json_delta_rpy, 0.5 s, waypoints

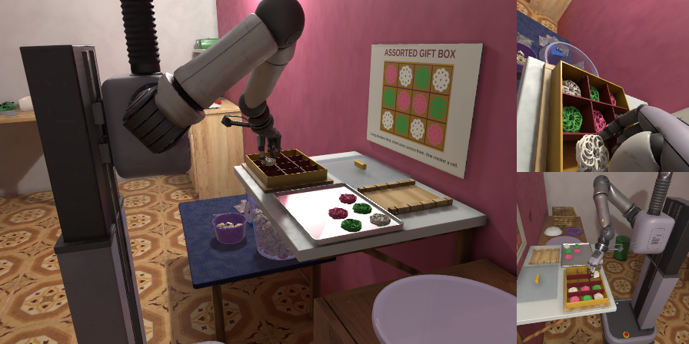R 347 141 62, 0 0 -100, 66 75 0, 24, tips 12 14 104, 13 64 105, 5 36 58, -8 35 51. Base. Camera 102 -879 382, 20 93 -32, 97 -22 -4

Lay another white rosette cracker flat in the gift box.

{"arm": {"position": {"x": -1.1, "y": 0.7, "z": -15.9}, "rotation": {"roll": 0.1, "pitch": 0.0, "yaw": 0.1}, "grip": 0.11, "thumb": {"thumb_x": 0.1, "thumb_y": 4.8, "thumb_z": -0.6}, "index": {"index_x": 0.8, "index_y": -4.0, "index_z": 0.2}, "middle": {"middle_x": 0.0, "middle_y": 0.0, "middle_z": 0.3}, "ring": {"ring_x": 0.0, "ring_y": 0.0, "ring_z": -0.1}}}
